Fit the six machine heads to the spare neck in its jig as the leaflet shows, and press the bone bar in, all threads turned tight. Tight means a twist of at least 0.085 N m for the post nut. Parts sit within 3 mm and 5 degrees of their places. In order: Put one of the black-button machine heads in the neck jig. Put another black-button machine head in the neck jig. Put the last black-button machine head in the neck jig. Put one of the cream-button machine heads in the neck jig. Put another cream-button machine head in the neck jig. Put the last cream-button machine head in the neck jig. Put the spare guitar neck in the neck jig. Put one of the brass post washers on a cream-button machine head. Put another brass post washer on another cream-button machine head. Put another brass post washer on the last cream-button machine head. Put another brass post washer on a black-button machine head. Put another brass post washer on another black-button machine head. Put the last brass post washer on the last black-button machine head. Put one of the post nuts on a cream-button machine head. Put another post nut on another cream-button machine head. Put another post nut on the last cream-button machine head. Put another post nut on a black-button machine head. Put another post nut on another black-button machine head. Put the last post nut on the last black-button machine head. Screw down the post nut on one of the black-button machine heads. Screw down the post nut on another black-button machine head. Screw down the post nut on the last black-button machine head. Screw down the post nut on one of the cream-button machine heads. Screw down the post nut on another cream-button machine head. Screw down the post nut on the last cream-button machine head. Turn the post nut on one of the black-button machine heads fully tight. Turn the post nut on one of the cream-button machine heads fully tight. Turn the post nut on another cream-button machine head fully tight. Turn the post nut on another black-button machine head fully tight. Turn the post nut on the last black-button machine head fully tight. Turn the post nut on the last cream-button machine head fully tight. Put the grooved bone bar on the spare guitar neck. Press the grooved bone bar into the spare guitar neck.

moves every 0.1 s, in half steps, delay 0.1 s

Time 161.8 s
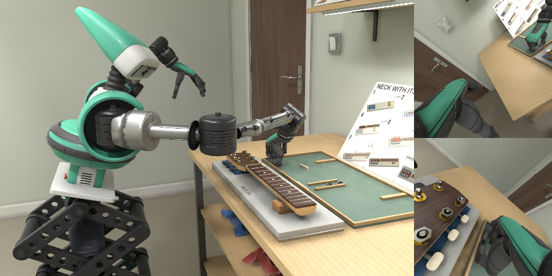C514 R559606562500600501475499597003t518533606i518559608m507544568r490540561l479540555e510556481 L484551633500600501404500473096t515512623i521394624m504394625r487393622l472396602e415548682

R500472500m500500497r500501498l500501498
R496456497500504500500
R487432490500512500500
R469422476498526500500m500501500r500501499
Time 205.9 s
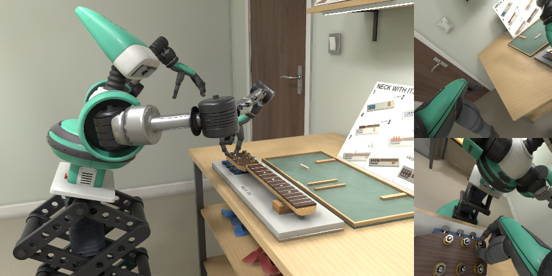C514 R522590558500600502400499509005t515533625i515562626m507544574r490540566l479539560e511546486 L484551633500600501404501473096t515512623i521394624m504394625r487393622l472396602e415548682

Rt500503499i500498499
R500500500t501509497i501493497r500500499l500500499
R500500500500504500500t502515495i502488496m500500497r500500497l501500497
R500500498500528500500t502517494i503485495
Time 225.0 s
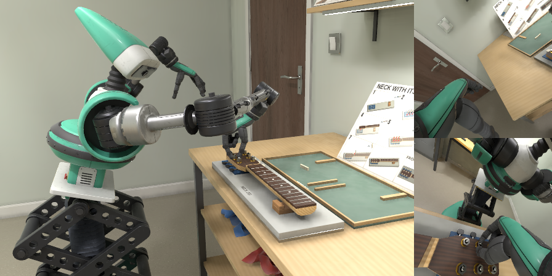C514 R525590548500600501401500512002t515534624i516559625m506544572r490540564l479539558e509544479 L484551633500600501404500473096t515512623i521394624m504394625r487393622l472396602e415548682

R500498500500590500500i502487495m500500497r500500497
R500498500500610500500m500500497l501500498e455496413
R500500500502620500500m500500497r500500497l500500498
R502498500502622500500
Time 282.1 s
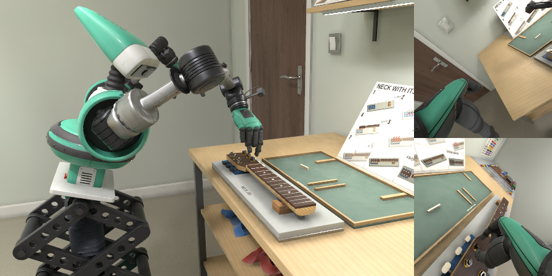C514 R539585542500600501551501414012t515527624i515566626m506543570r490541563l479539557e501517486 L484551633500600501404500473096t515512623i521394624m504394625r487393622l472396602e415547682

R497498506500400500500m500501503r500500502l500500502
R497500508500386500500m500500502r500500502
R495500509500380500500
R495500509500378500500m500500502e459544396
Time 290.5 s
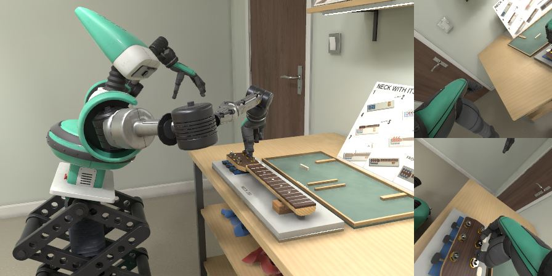C514 R537589551502600500470501596012t515527624i515566626m506543574r490541566l478540560e500546461 L484551632500600501404500473096t515512623i521394624m504394625r487393622l472396602e415548682

R496502502500376504500e554508596
R496502502499376504500
R498502500498382502500t500504500i500495500e539488604
R498502500498400502500t500505500i501494500
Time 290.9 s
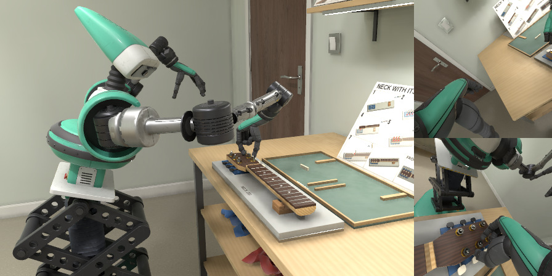C514 R536590551501600501414500551012t515527624i515566626m506543574r490541566l478540560e508547475 L484551632500600501404500473096t515512623i521394624m504394625r487393622l472396602e415547682

R498500500498426500500t500505500i501493500
R498500500498458500500t500504500i501493500
Rt500504500i500495500
Rt500504500i500499499
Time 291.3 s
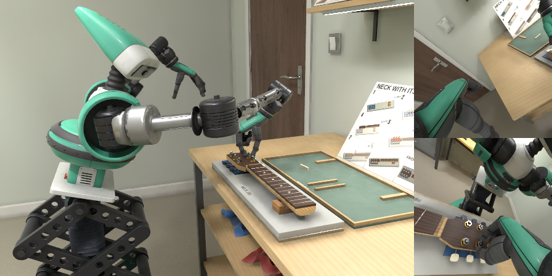C514 R536590551500600502400500508004t515533624i516560627m506543574r490541566l478540560e511547487 L484551633500600501404500473096t515512623i521394624m504394625r487393622l472396602e415547682

Rt500502499i501494498
R500500500498502500500t501507497i502488496m500500498r500500498l501500499
R500500500498520500500t501512496i503483495m500500497r500500497l501500497
R500500500500548500500t502514495i503482494m500500497e491496463
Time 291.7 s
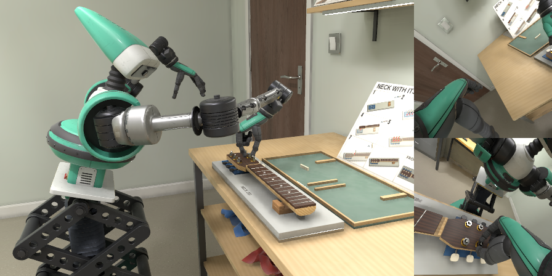C514 R536590551500600500401500513002t515534624i516558626m506543573r490541564l479540558e511547487 L484551633500600501404500473096t515512623i521394624m504394625r487393622l472396602e415547682

R500500498502580500500i502484494m500500497r500500497
R502500498502604500500m500500497r500500497l500500498e471498411
R502500498502618500500m500500497l500500498
R502500500502624500500m500500497r500500497l500501498e449496398
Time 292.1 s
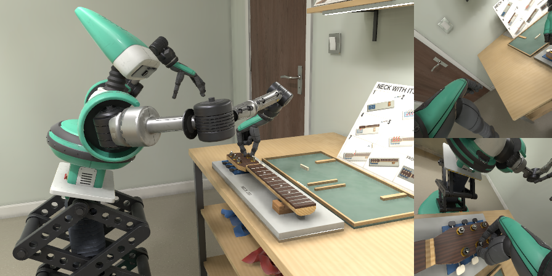C514 R536590551500600500421500562001t515534624i516558626m506544569r490540561l479540556e508546477 L484551632500600501404500473096t515512623i521394624m504394625r487393622l472396602e415548682

R502500500502624500500m500500497l501501498
R502500498502624500500m500500497r500500497l500501498e444484420
R502500498502618500500
R502500498502610500500m500500497r499501498l500500498
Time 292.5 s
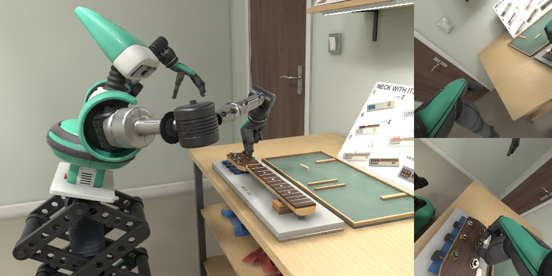C514 R536590551500600499503501600002t515534624i516558626m507544566r491540558l479541553e496544456 L484551633500600501404500473096t515512623i521394624m504394625r487393622l472396602e415548682

R502500500502604500500
R500500500502600500500
R500500500502598498500t501514496m500501499r500501499l500501499e497476504
R500500498500602498500
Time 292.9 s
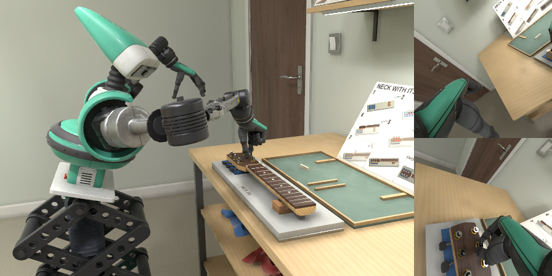C514 R537590551500600500567500574002t515534624i516557626m507544563r490541557l478541552e492540453 L484551632500600501404500473096t515512623i521394624m504394625r487393622l472396602e415548682

R500500500500608500500e528464543
R502500500500614500500
R502500500500618500500e547456589
R500500500500622500500
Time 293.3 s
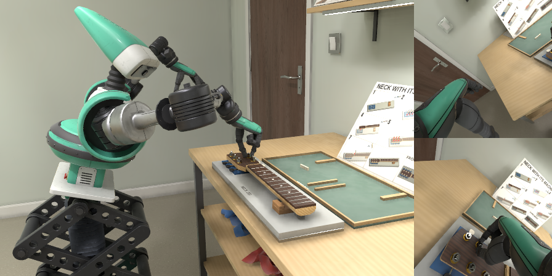C514 R537590551500600501598500518003t515533624i516557626m507545563r490542556l478542551e496535460 L484551632500600501404500473096t515512623i521394624m504394625r487393622l472396602e415547682

R500498500498624500500e545464615
R500498500498622500500
R500500498498622500500e519456617
R498500498498612502500e499440607
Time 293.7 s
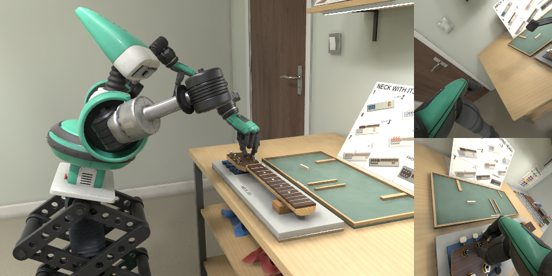C514 R536590551501600502572501431003t513533624i516556625m507545563r490542556l478542551e506527485 L484551633500600501404500473096t515512623i521394624m504394625r487393622l472396602e416548682

R500498498498594502500t504515496i502488496r500501500e491446586
R500498500498564502500t502507498i501494498e493472555
R500498500500534502500t499500500i500499500r500499500
Rt500499500i500501500r500499500
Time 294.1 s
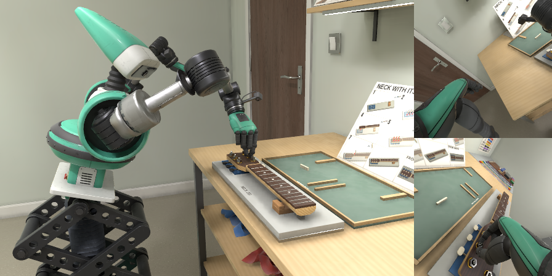C514 R536590551501600501534500406004t513532624i516557626m507545563r490543556l478542551e505520496 L484551633500600501404500473096t515512623i521394624m504394625r487393622l472396602e415548682

Rt500499500i500501500
R500500500500482500500t501498500i500502500
R500500500500456500500t501497500i499503500
R500498500500422500500t502495500i499507500m500500502r500499502l500499501e488490451
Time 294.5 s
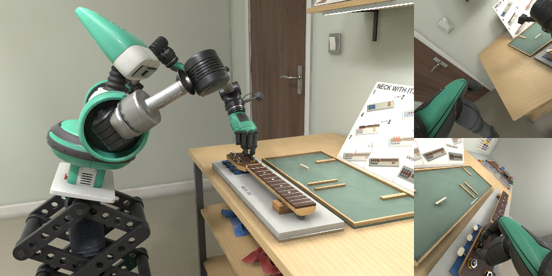C514 R536590551501600501539501408007t512529625i516558626m507545563r490542556l478542551e505520497 L484551633500600501404500473096t515512623i521394624m504394625r487393622l472396602e416548682

R500494500500398500500t502497500i499507500m500499507r500499506l501498505
R498494500500384500500t502500500m500499505l500499504e474496406
R498496500500378500500m500497505l500499503
R498498500500376500500m500499504r500500502l501498503e465530385
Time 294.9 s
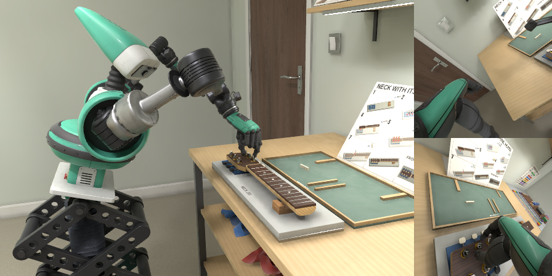C514 R537589551500600501589500455013t515527625i515566626m507544568r490540562l478540555e501518484 L484551632500600501404500473096t515512623i521394624m504394625r487393622l472396602e415548682

R500498500500378500500r500500502
R500500500500382500500r500500502l501499502e461550398
R500500500502388500500m499501502r500500502l500500501
R498498500502394500500r500500502
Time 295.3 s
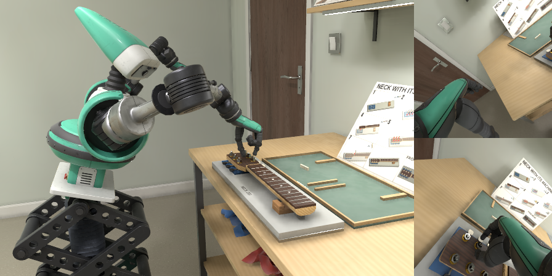C514 R537589551500600500594500535012t515527625i515566626m507543572r490540564l479538558e494526462 L484551632500600501404500473096t515512623i521394624m504394625r487393622l472396602e415548682

R500500500502400502500l500501501
R500498502502404502500m500501501
R502500502502404502500l500501501e511548493
R500498502502400502500l500500501e525568509
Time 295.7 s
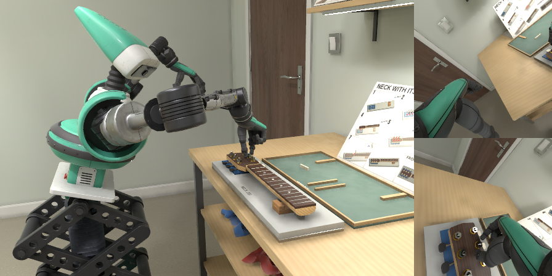C514 R536589551500600499550500587012t515527625i515566626m506543573r490540566l479539559e491534453 L484551632500600501404500473096t515512623i521394624m504394625r487393622l472396602e415547682

R500500502502396502500m500500501e540566527
R500500500502388502500
R498498502502380502500
R496502500500376504500
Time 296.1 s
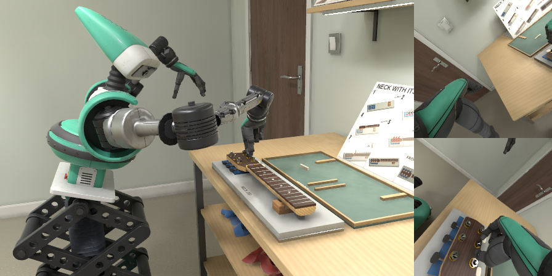C514 R537589551502600500479500598012t515527625i515566626m506543574r490540566l479539560e497545458 L484551632500600501404501473096t515512623i521394624m504394625r487393622l472396602e415547682

R498502502498376502500e557510600
R498504502498378502500e550496607
R498502502498384502500t500506500i500494500
R498500500498402502500i501493500e527492587
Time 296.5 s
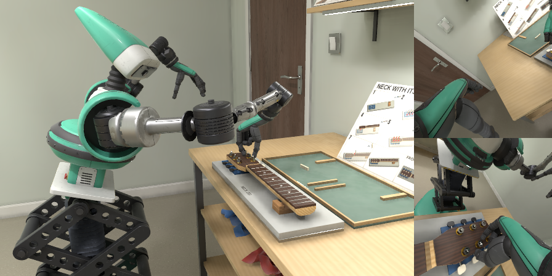C514 R536590551501600501413500549012t515528625i515566626m506543574r490540566l479539560e508547475 L484551633500600501404500473096t515512623i521394624m504394625r487393622l472396602e415547682

R498500500498428502500t500506500i501493500
R498500498498462500500t500506500
R498500498498486500500t500505499i500498499
Rt500503499i500495499
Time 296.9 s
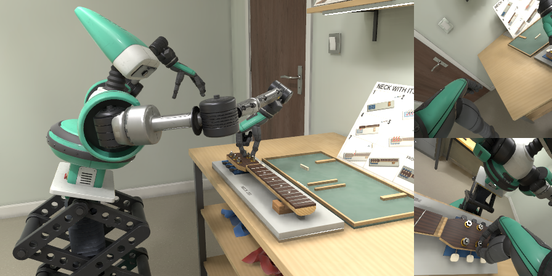C514 R536590551500600501400500509003t515534625i516560626m506544574r490540566l479539560e512547488 L484551633500600501404500473096t515512623i521394624m504394625r487393622l472396602e415547682

R500500500t501507497i501490497m500500498r500500499l500500499
R500500500500502500500t502512496i503484495m500500497r500500497l501500497
R500500500500524500500t502515495i503483494m500500497
R500500500500552500500m500500497r500500497l501501497e491498461
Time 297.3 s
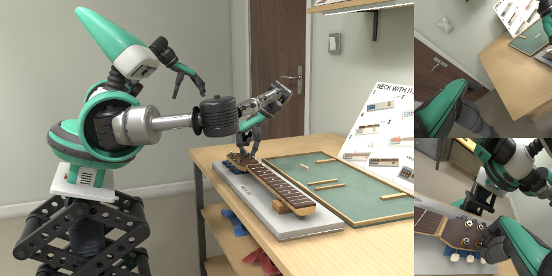C514 R536590551500600501400500510002t515535624i516559626m506544572r490540564l479539558e512547488 L484551633500600501404500473096t515512623i521394624m504394625r487393622l472396602e415548682

R500500500500584500500m500500497r500500497l501500497
R502500500500606500500m500500497e469496411
R502500500502618500500m500500497r500500497l500500498
R502500500502622500500
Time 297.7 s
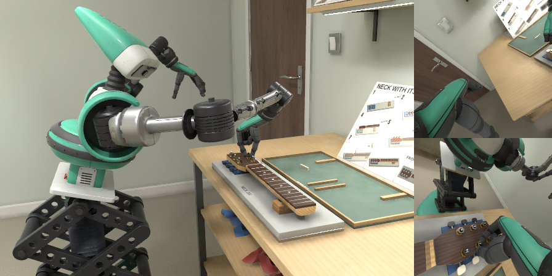C514 R536590551500600499430501571001t514535624i516558626m506544568r491540560l480539554e506546472 L484551632500600501404500473096t515512623i521394624m504394625r487393622l472396602e415547682

R502500500502624500500t503515495m500500497r499501497l500500498e444490406
R502500500502624500500
R502500500502616500500i502485495m500500497l500501498
R500500500504608500500
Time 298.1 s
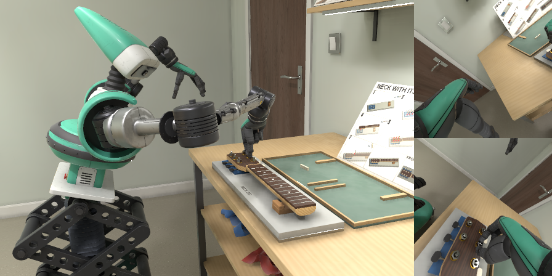C514 R536590551500600499496501600002t515534624i516558626m506544566r490541558l479539553e498545459 L484551633500600501404500473096t515512623i521394624m504394625r487393622l472396602e415548682

R500500500502602498500m500501498r500501499
R500500500502600500500e487476492
R500500500500600500500m500501498r500501499l500501499
R500500500500602500500
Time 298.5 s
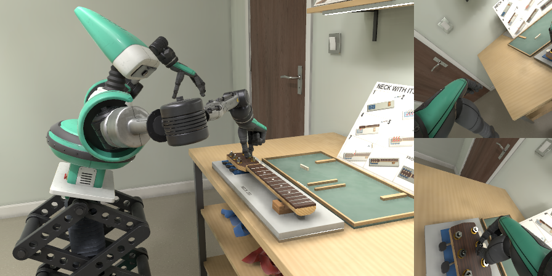C514 R536590551499600501568500573002t515534624i516558626m506545563r490542557l479541551e492540453 L484551632500600501404500473096t515512623i521394624m504394625r487393622l472396602e415548682

R502500500500608500500e530466549
R502500500500614500500
R502500500498620498500
R502500500498622500500e550458609
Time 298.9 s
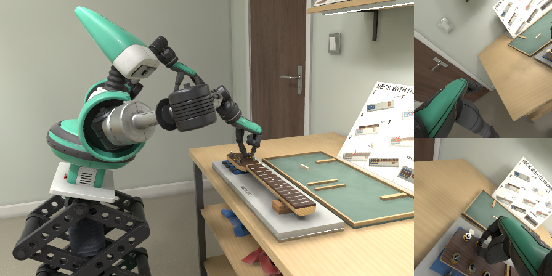C514 R536590551500600502599500516002t515534624i516558626m506545562r490542556l478541551e497535460 L484551632500600501404500473096t515512623i521394624m504394625r487393622l472396602e415547682

R502500500498624500500
R500500500496624500500e537472618
R498502498496622502500e519456617
R500500498496608502500e499442603
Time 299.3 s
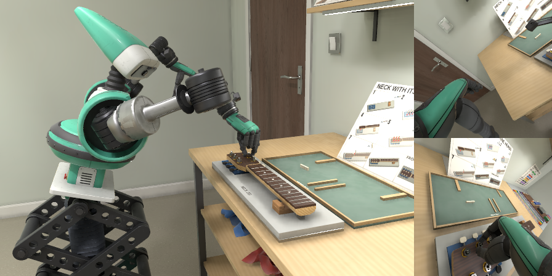C514 R536590551501600502578501437003t514534624i516557626m506545562r490542556l478541551e505529480 L484551633500600501404500473096t515512623i521394624m504394625r487393622l472396602e415548682

R500500498498592502500t504515496i502489496r500501499e487442588
R500500498498562502500t502507498i501495498r500501500
R502498498498532502500t500500499i500501500r500499500e494482529
Rt500499500r500499500
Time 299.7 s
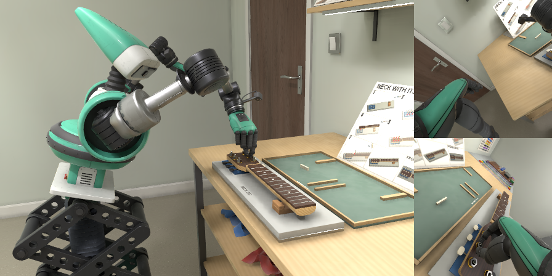C514 R536590551501600501533501406004t513532625i516557626m506545562r490542556l478541551e504519498 L484551633500600501404500473096t515512623i521394624m504394625r487393622l472396602e415548682

Rt501499500i500502500
R498500500500480500500t501499500i499503500
R500498502500452500500t501498500i499505500
R500496500500420502500t502495500i499507500m500499505r500499502l500499501
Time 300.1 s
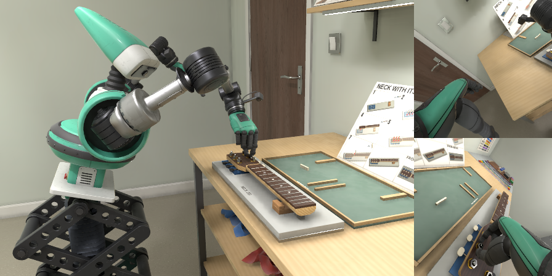C514 R537590551501600501545500411009t513529625i515560626m506545562r490542556l478541551e504518496 L484551633500600501404500473096t515512623i521394624m504394625r487393622l472396602e415548682

R500496500500396502500t502496500m500499504r500499506l500498505e480492424
R498496500500382500500t501499500m500499507r500499505l500499504
R498496500500378500500m500500503l501499506e470512391
R498496502500378500500t500502500m500498505r500501504
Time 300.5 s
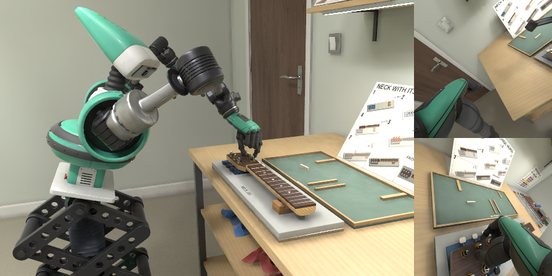C514 R537590551500600500590500457014t515526625i515566626m507544568r490540561l478540555e501517484 L484551633500600501404500473096t515512623i521394624m504394625r487393622l472396602e415548682

R498498502502378500500m500499504l501500504e469564381
R498502500502380500500l500500502
R500502498502386500500m500500502r500500502
R502498500502392500500m500501502
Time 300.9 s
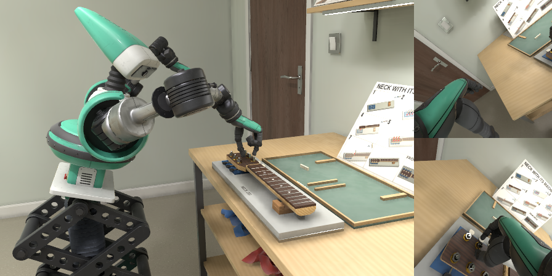C514 R537589551500600500589500546012t515528625i515566626m507543573r490541565l479539559e493530458 L484551632500600501404500473096t515512623i521394624m504394625r487393622l472396602e415548682

R500498500502398500500r500499501e481534464
R500498500502404502500
R500498502502406502500e509536495
R500500502502404502500e528558511 Le500500498
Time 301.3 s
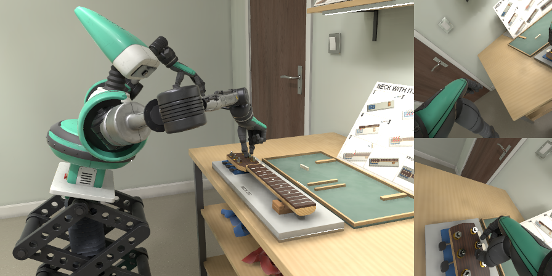C514 R536589551501600500547500588012t515528625i515566626m507543574r490540566l478539559e491535453 L484551632500600501404501473096t515512623i521394624m504394625r487393622l472396602e415547682

R500500502500398502500e540564527
R500502500500388502500
R498500500500380504500
R498500500500378504500e555512584
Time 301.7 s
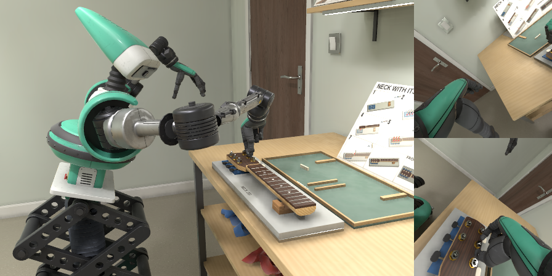C514 R537589551502600500476500597012t515528625i515566626m507543574r490540566l478539559e498545458 L484551632500600501404500473096t515512623i521394624m504394625r487393622l472396602e415547682

R496502502500378502500
R496502502498376502500e548496607
R496504500498384502500t500506500i500494500e537488602
R498500500498404502500
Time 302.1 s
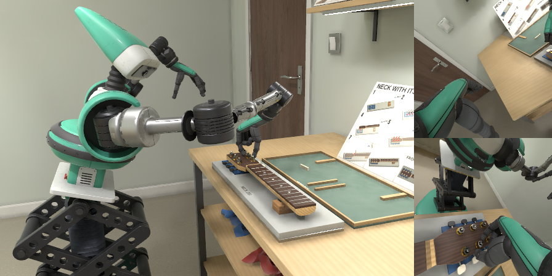C514 R536590551501600502408500539011t515529625i515565626m507543574r490540566l478539559e510546480 L484551633500600501404500473096t515512623i521394624m504394625r487393622l472396602e415547682

R498500500498432502500t500506500i501494500
R498500500496464502500t500506500i500497500
R500500500t500506500i500499500
Rt500505498i501494498
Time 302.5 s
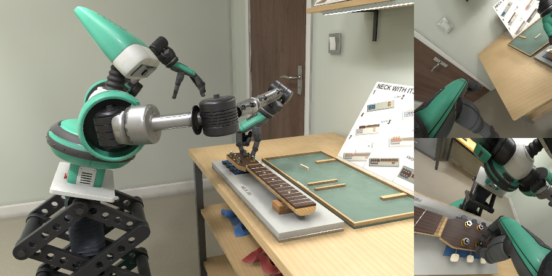C514 R536590551500600501400500508003t515534625i515561626m507544574r490540566l478539559e511546488 L484551633500600501404500473096t515512623i521394624m504394625r487393622l472396602e415547682

Rt501509496i502488496m500500497r500500497l501500498
R498500500500504500500t502513494i503483494
R500500500500526498500t502514495m500500497r500500497l501500497
R500500500500554498500m500500497r500500497e491498457
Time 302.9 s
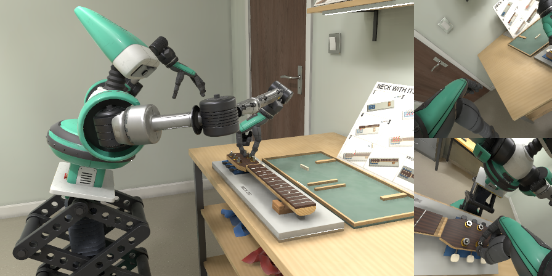C514 R536590551500600501401500510001t515535624i516559625m507544572r490540563l479539558e512546488 L484551633500600501404500473096t515512623i521394624m504394625r487393622l472396602e415547682

R502500500500586500500i502486495m500500497r500500497l501500498
R502500500502608500500m500500497r500500497l500500498e468496407
R502500500502620500500
R502500500502622500500m500500497r500500497l500500498
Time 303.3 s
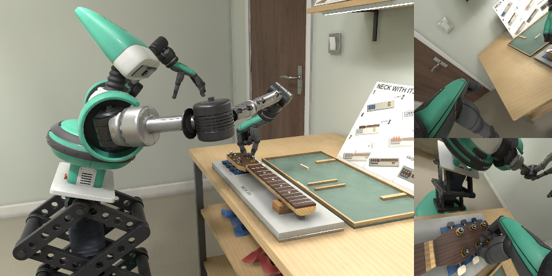C514 R536590551500600500424500565001t515535624i516558625m507544568r491540560l479539555e508546476 L484551632500600501404500473096t515512623i521394624m504394625r487393622l472396602e415547682

R502500500502624500500e442490406
R502500500502622500500m500500497r500501498l500501498
R502500500502616498500
R502500500502608500500m500501497r499501499l500501499
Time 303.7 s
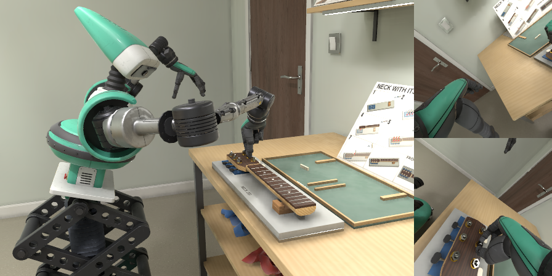C514 R536590551500600500508500600002t515534624i516558625m507544565r491541557l479540552e495543456 L484551632500600501404500473096t515512623i521394624m504394625r487393622l472396602e415547682

R502500500502602500500e475476475
R502500500502598500500
R500500500500598498500r500501499l500501499
R500500500500604500500
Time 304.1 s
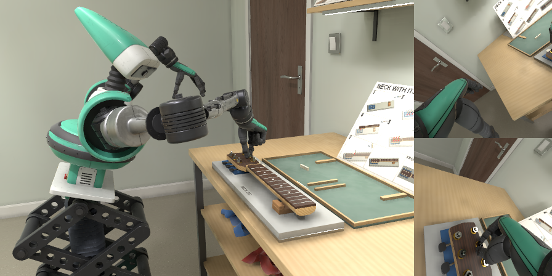C514 R536590551500600501569500572002t515534624i516558625m507545563r490541557l478541552e492539453 L484551632500600501404500473096t515512623i521394624m504394625r487393622l472396602e415547682

R502500502500610500500e533464552
R502498500500616500500r500502499
R502498500498620500500e548452595
R502500500498622500500
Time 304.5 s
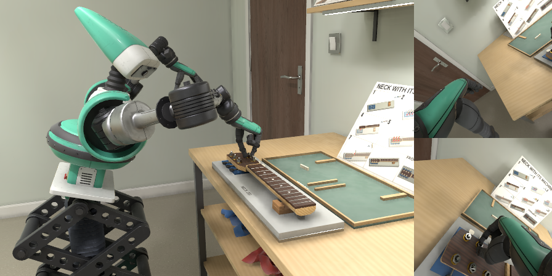C514 R536590551500600502600500503002t514534624i516558625m507545563r490543556l478541551e499532465 L484551632500600501404500473096t515512623i521394624m504394625r487393622l472396602e415547682

R502498500496622500500e545468615
R502500500496624500500e535472619
R500500498496622500500e514452615
R500500498496608500500t505516495i502489496e500450597
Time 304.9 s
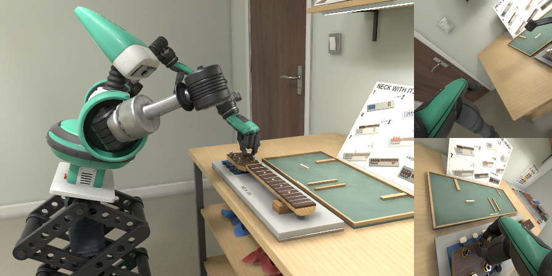C514 R536590551500600502570501428002t512534624i516557625m507545563r490543556l478541551e506525487 L484551633500600501404500473096t515512623i521394624m504394625r487393622l472396602e415547682

R502498498498590500500t506514496i502490497e496464579
R502498498498558502500t502506499i501496499
R502498498498530502500t499500500i499500500
Rt499499500i499501500e497494510
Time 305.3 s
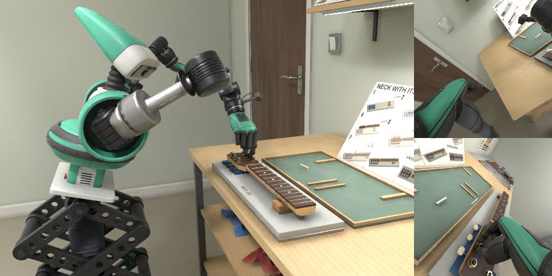C514 R536590551501600501534501406004t512532625i516557625m507545563r490543556l478541551e505520496 L484551633500600501404500473096t515512623i521394624m504394625r487393622l472396602e415547682

Rt501499500i500502500
R498488500t502499500i500503500e489478507
R498476500t502497500i500505500m500500501e486474504
R498472500500494500500t503496499i499506500m500500502r500499502l501498503e486476500
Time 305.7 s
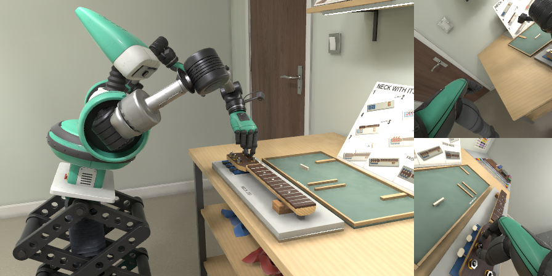C514 R537588551500600501531501405008t512529625i516561625m507545563r490543556l478541551e503517498 L484551633500600501404500473096t515512623i521394624m504394625r487393622l472396602e415547682

R498480500500486500500t502498499i499505500m500499507r500498506l501498505
R498488502500468500500m499499504r500498504l500499504
R499494504500448502500m499499507r500498506l500500502
R497498506500422500500m499500505r500499505l500500502
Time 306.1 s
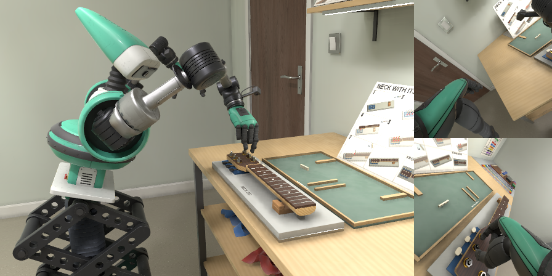C514 R536585551500600501545501411012t514527624i515566625m506544568r490541560l478540555e502515496 L484551633500600501404500473096t515512623i521394624m504394625r487393622l472396602e415548682

R497500508500402500500m500500505
R495500509500390500500t501500501l500500502
R497500508500384500500m500500502r500500501l500500502e479522400
R497498508502380500500e472532393
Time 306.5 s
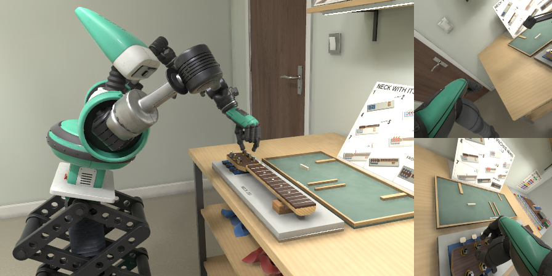C514 R536585553500600500591500459012t515527624i515566625m506543573r490540565l478539558e500516484 L484551633500600501404500473096t515512623i521394624m504394625r487393622l472396602e415547682

R495498509502380500500e471544395
R495500509502382500500l501500501e470550405
R495500509502384500500
R497500508502388500500
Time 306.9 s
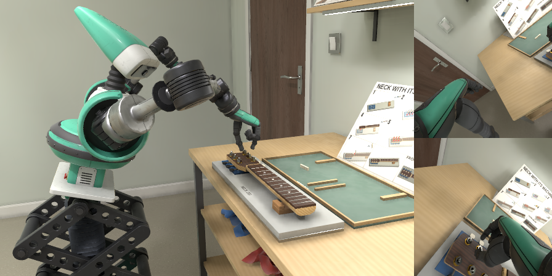C514 R535585555500600500592500539012t515527625i515566625m506543574r490540566l479539559e494523464 L484551632500600501404501473096t515512623i521394624m504394625r487393622l472396602e415547682

R499498508502396500500
R501500508502402502500
R499500508502402502500e521548503
R499500510502400502500e533564518
